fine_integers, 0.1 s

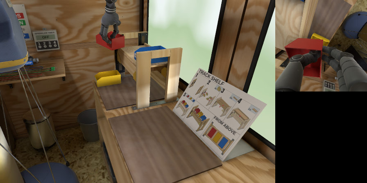R 644 51 379, 4 31 -95, -98 -19 -10, 0, tips 0 -8 175, 15 11 176, -15 11 177. Base. Camera 172 -1077 661, 45 75 -48, 86 -51 0
64353,5086,37892,-22186,18044,2407,0,0,-832,17548,1517,1057,17628,-1517,1087,17719,0,0,0

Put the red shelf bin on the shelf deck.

69231,5918,39389,-24193,14942,3044,0,0,2015,15775,1517,-1042,16728,-1517,-1147,16597,1,-7,1
